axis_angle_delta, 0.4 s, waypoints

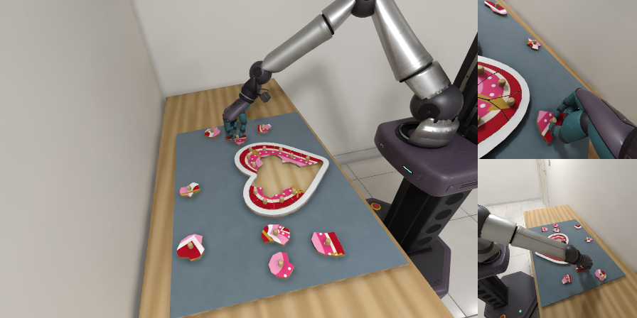R 596 -246 36, 0 0 -100, 99 14 0, 5, tips 15 32 125, 15 62 126, 7 43 74, -10 40 66, -21 39 59. Base. Camera 673 514 561, -7 -76 -64, -98 18 -11

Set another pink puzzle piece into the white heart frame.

position: 0.0 0.0 -0.2; gripper: 0.0; thumb: 0.1 0.5 -0.1; index: 0.1 -0.7 -0.1; middle: 0.0 0.0 0.0; ring: 0.0 0.0 0.0; little: 0.0 0.0 0.0
base: 0.0 0.0 0.0
